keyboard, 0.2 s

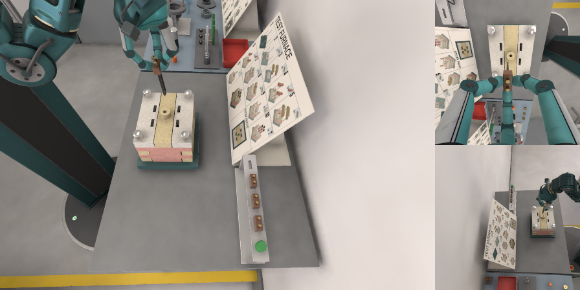R -117 306 407, 5 100 1, -88 4 48, 15, tips 0 -16 152, 14 8 152, -13 8 152. Base. Camera 605, 4 85 53, 100 -5 0

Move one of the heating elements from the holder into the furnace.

> a25 f32 w7 j2 x15
